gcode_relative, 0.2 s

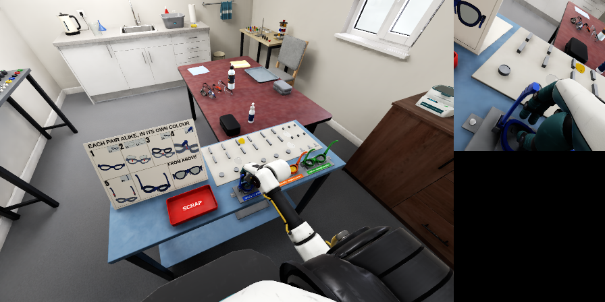R 428 -282 39, 1 19 -98, 100 1 1, 15, tips 15 32 125, 24 62 125, 6 62 126, -10 40 66, -21 39 60. Base. Head -23 47. Camera 63 -35 714, 63 -26 -73, -39 -92 0

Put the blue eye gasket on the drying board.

G91 G1 X0.0 Y0.0 Z0.0 A0.0 B0.0 C0.0 S4.4
M100 (thumb) -0.1 4.3 -0.1
M100 (index) 0.0 -4.0 0.0
M100 (middle) 0.0 -4.0 0.0
